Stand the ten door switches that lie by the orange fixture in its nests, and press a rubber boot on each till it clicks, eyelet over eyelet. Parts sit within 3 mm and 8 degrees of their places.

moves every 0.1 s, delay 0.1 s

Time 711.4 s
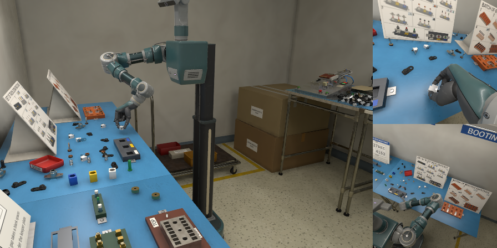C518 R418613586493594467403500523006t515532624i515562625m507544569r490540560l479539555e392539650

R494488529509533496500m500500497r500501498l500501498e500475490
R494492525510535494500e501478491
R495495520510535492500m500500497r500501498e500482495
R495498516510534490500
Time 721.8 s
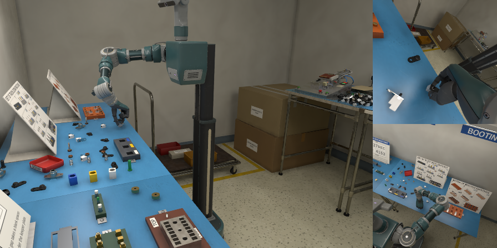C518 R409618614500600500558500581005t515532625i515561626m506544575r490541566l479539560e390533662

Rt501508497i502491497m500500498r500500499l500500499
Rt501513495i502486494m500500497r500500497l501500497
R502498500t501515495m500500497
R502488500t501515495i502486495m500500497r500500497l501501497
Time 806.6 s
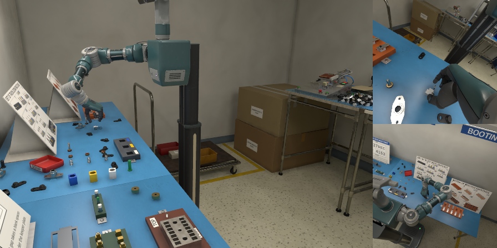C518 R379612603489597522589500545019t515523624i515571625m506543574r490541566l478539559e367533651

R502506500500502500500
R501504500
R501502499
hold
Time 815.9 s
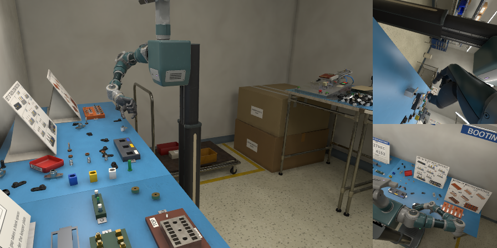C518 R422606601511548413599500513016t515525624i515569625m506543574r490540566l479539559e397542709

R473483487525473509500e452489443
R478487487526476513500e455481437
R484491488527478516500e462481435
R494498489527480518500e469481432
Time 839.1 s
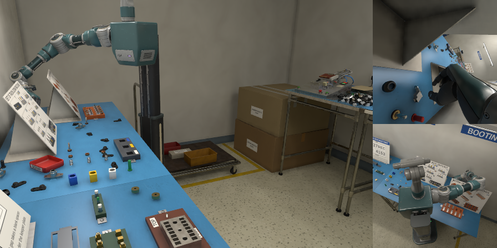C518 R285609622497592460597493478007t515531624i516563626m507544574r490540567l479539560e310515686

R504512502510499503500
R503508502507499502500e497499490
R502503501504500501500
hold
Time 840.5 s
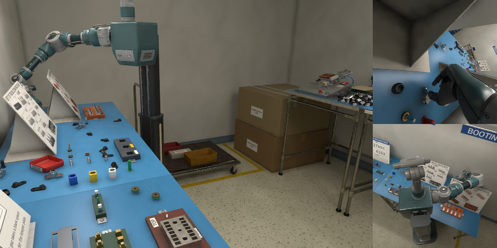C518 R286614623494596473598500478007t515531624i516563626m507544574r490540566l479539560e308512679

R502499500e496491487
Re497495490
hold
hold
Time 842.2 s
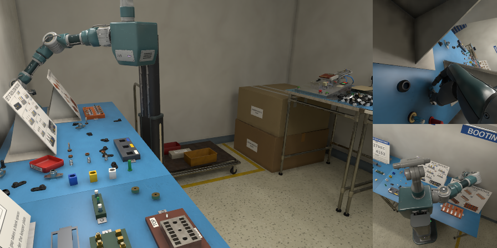C518 R285620623494596473598500479008t515531624i516563626m507544574r490540567l479539560e307514673

hold
R501498501
hold
hold
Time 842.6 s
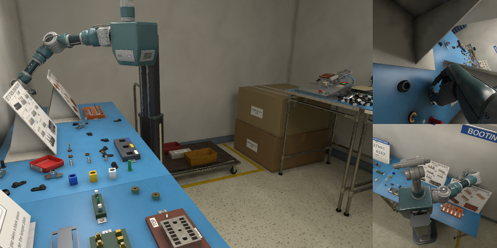C518 R285620623494596473598500479008t515530624i516563626m507544574r490540567l479539560e307514673

R502499500
hold
Rt500505500i500494500
hold
Rt500505500i501493500
Rt500505500i501493500
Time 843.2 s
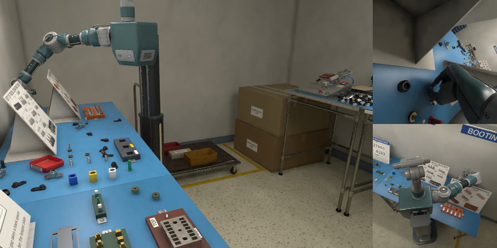C518 R285620623494596473598500479002t515534624i516558626m507544574r490540567l479539560e307514673

Rt500504500i501494499
Rt500505500
R502496500t500502499i500497499
R503492499t501507497i501492497m500500499r500500498l500500498
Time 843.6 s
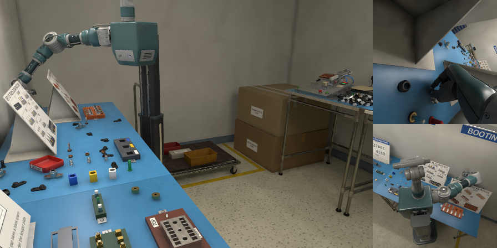C518 R285620623494596473598500479000t515538625i517552626m507544574r490540567l479539560e307514673

R503487499t501512495i502487495m500500497r500500497l501500497e501499508
R502483500t502514495i503486494e503498513
R502481500497500500500m500500497r500500497l501501497e504499516
R501480498492499500500i502487495m500500497r500500497
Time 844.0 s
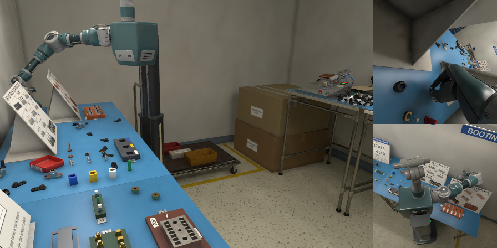C518 R286616623494596473598500479000t515539624i517551625m507544572r490540564l479539557e307512677

R501479497487498499500m500500497r500500497l500500498
R500475495484498499500m500500497r500500497l500500498
R500474494482498499500
R500475493481499498500t503513495m500500497r500501497l500501498
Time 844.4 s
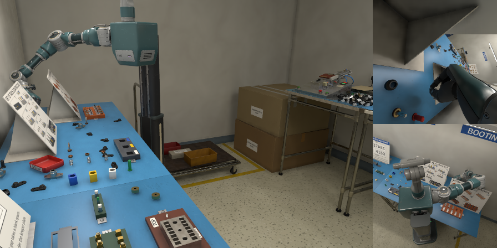C518 R285607621496590458598496481000t515540624i518551625m507544568r490540560l479540555e309511684

R500476494481499498500
R500476494482499498500m500500497r500501498l500501498
R499475493482500497500
R499476493482500497500
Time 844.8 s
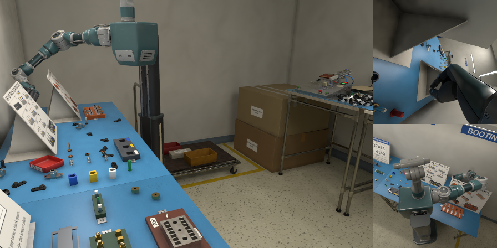C518 R285596617499576435598488485000t515540624i518551625m507544565r490541558l478541552e311511689

R499475493481500497500m500501499r500501499l500501499
R500475494481500497500
R499474494482501497500
R499474493482502497500t504513495r499502499
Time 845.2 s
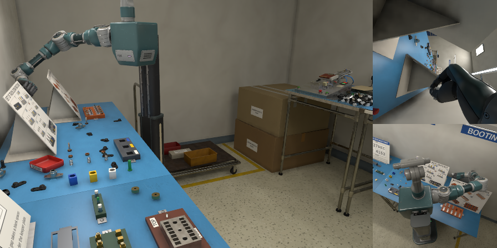C518 R284585614502556417597480489000t515540624i518551625m507545563r490541556l478542551e312512690

R499473492482502496500
R499472492483502496500
R499471492483502497500
R500471491483503497500
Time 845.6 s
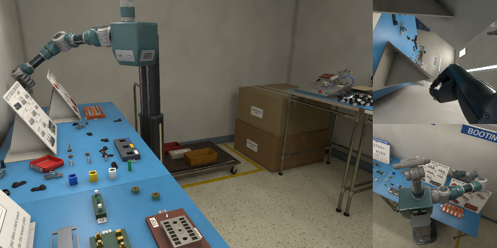C518 R282573610502533406596472492000t515540624i518551625m507545563r489543556l478542551e312513690

R500472490483503497500
R501472489483503497500
R501472487483504498500
R503473485484504498500
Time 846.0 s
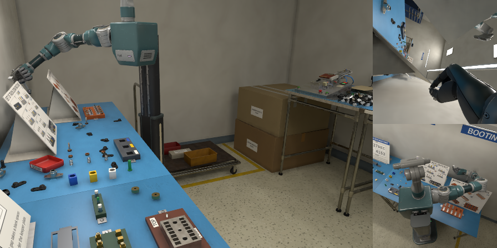C518 R281560606499509400594466496000t515540624i518551625m507545563r489543556l478542551e312513690

R505475483485504498500
R507476481485504499500e496501491
R509477479486504500500
R510478477486504501500
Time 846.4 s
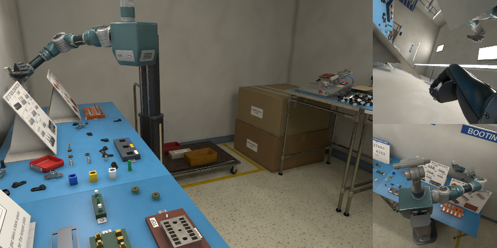C518 R282549599493487401593463498000t515540624i518551625m507545563r489543556l478542551e311514689

R511480477487504502500
R513482476488505503500
R515484476489505506500
R517486476489505510500
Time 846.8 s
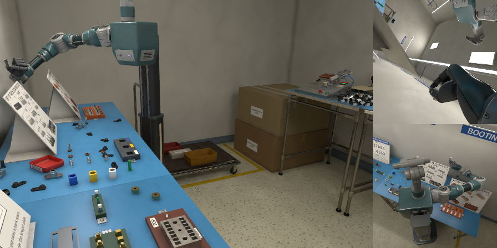C518 R286540589487468406594465499000t515540624i518551625m507545563r489543556l478542551e310515686

R517490479492505513500t504513496
R515496484496505516500
R513500491499504518500
R511503495501503517500
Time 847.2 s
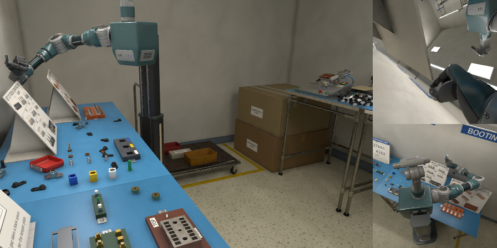C518 R292536580487455411598481495000t515540624i518551625m507545563r489543556l478542551e310515683

R508504497502501513500
R504502499501500507500
hold
R502499500t505513495
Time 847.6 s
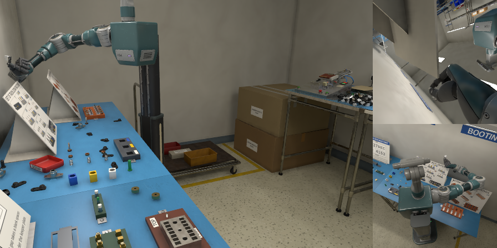C518 R295537578494454411600500493000t515540624i518551625m507545563r489543556l478542551e310514684

hold
R506499500504500500500
R511498499510500499500
R519499498518500499500
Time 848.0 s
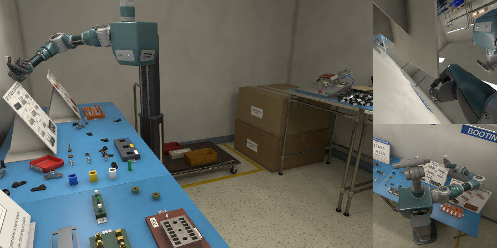C518 R295537578494456410600500493000t516540624i518551625m507545563r489543556l478542551e310514685

R526503497525499498500
R532508496531498498500
R535513494536498498500
R535515492535498498500
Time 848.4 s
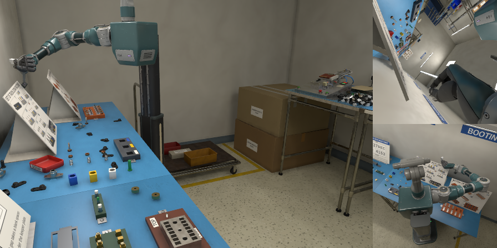C518 R305540576494488401600500494000t516540624i518551625m507545563r489543556l478542551e313509693

R532515492532499498500
R529515493528499498500
R526515494524499499500
R526516494523498499500
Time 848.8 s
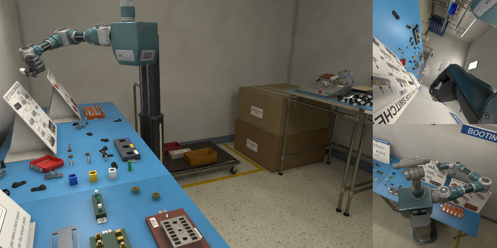C518 R318548573496534406600500496000t516540624i518551625m507545563r489543556l478542551e313506694

R527517493522498499500
R529520493522497499500
R531523492523497499500
R536528491524497500500
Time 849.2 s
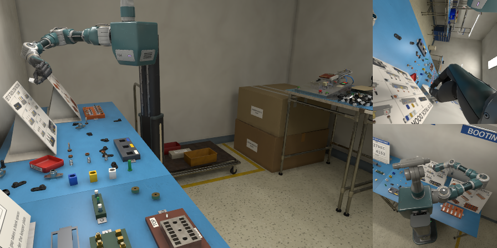C518 R329557571500562421600500499000t516540624i518551625m507545563r489543556l478542551e309505685

R542534489524496500500
R545540488523495501500
R546544488521494501500
R545546489517494501500
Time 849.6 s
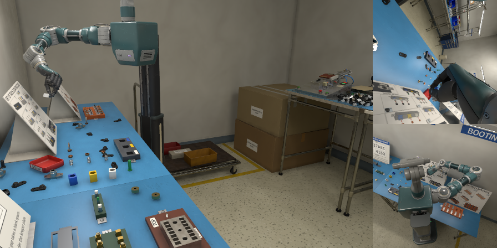C518 R345572568503584446600500506000t516540624i518551625m507545563r489543556l478542551e305504664

R544547490513494501500
R543548491510494501500e510497433
R542549492508494501500
R537547491506494502500
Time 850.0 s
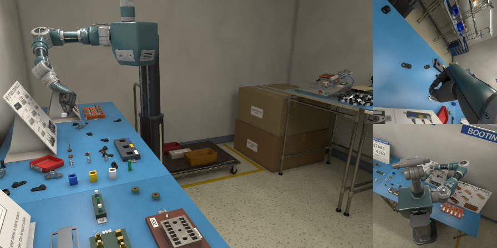C518 R363593564506594466599499515000t516540624i518551625m507545563r489543556l478542551e307506637

R534544494504494501500
R526536496502496501500
R518527497501497500500
R511520498
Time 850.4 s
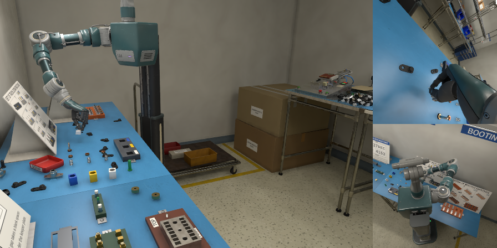C518 R377611561506596473597500522000t516540624i518551625m507545563r489543556l478542551e314514619

R505516499
R502512500500500501500
hold
hold
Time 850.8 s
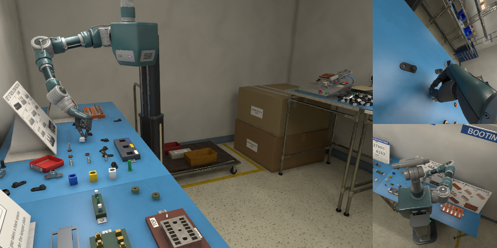C518 R379618561507596474597500524000t516540624i518551625m507545563r489543556l478542551e317520616

hold
R501500501499500497500
R500501501498500493500
R498502501497500490500
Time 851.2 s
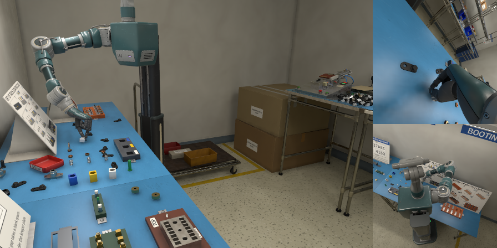C518 R379619561508596473597499524000t516540624i518551625m507545563r489543556l478542551e317521617

R498502501496500490500
R499503501496500492500
R501503500
R502504500
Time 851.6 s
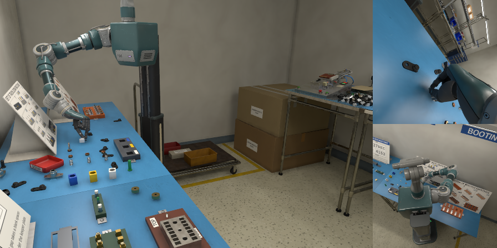C518 R378620561521593469596487524000t516540624i518551625m507545563r489543556l478542551e315529625

R502504500500500500500
R501503500
R501499500
hold
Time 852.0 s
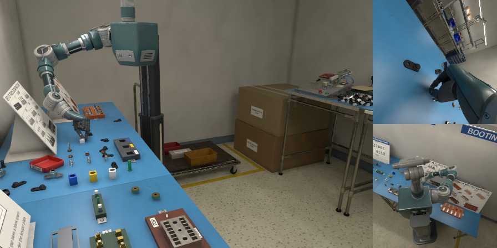C518 R379620561522592468596486525000t516540624i518551625m507545563r489543556l478542551e315530625

R502500500
hold
hold
hold
